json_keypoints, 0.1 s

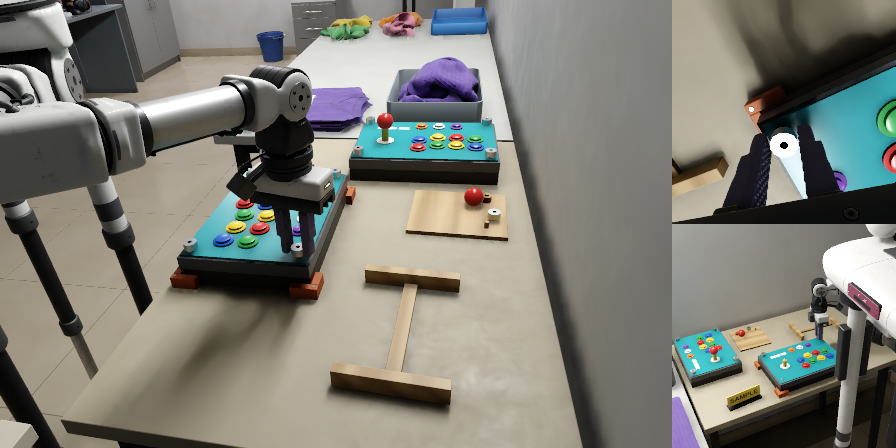R 596 39 75, 0 -1 -100, -100 9 0, 24. Base. Camera 881 -501 480, -32 79 -52, 94 34 -7
{"arm": {"points": [596.4, 40.4, 195.0, 618.4, 37.1, 75.0, 574.3, 40.9, 75.0]}, "base": [0.0, 0.0, 0.000]}

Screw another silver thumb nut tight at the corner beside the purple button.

{"arm": {"points": [596.5, 40.4, 194.9, 623.9, 36.8, 74.9, 568.8, 41.1, 75.0]}, "base": [-0.1, 0.0, 0.000]}
